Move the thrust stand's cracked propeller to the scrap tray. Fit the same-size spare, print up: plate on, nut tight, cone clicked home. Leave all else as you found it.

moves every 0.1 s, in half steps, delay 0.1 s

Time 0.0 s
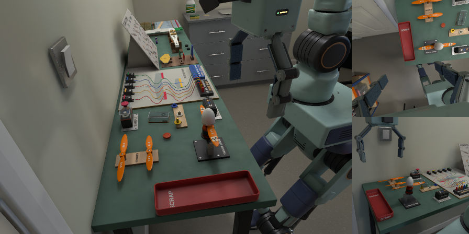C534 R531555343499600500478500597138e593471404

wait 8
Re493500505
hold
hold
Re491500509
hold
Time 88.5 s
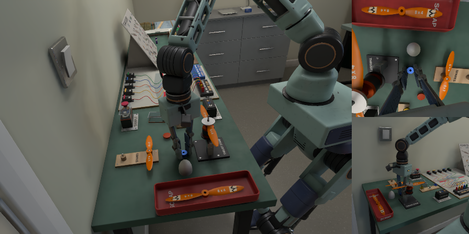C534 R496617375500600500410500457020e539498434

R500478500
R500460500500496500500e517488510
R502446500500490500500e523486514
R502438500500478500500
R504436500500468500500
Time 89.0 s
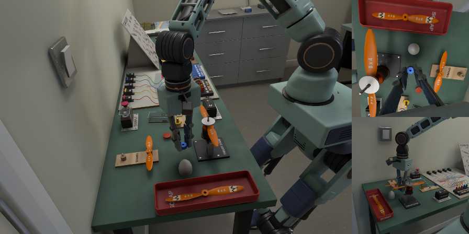C534 R496606375499600500414499449020e545494436

R508436503500464498500
R510434503500462498500
R514438503500462498500
R520440504500462500500
R528444505500462500500
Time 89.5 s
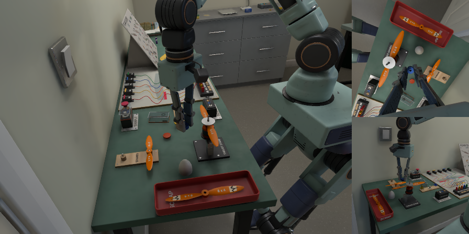C534 R499590376500600500434500425020e551491439

R539452508500462498500e530492527
R549472511500462498500e529498531
R553488513500464498500e527500533
R545498508500468498500
R534504505500472498500
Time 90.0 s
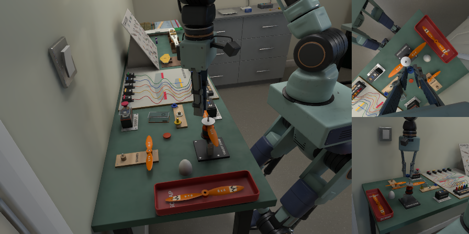C534 R511581378499600500464500407020e560489447

R522506504500484498500
R512502503500494500500
R504500500500498500500
hold
hold
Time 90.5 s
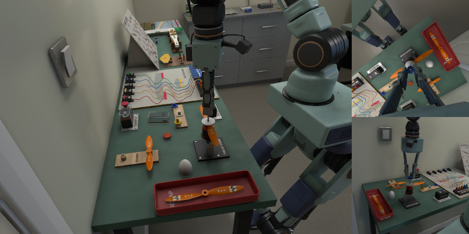C534 R515582379500600500475500403020e561489450

R500510500
R500520502
R500526500
R500526500
R500522500
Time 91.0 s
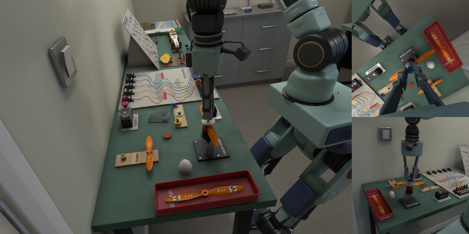C534 R515586379500600500475500403020e560490450

R500514500500502500500
R500506500500514500500
R500502500500534500500
R500502500500562500500
R500502500500588500500
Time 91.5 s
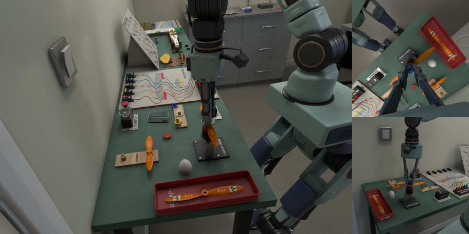C534 R515588379500600500451500413020e562487446

R500502500500602500500
R500502500500608500500
R500502500502612500500
R500502500502612500500
R500502500502610500500
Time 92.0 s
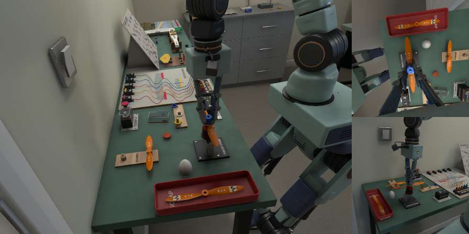C534 R515588379500600499400500495020e573477430

R500502500502610500500e529482446
R500502500502608500500
R500502500502610500500
R500502500502610500500
R500502500502610498500
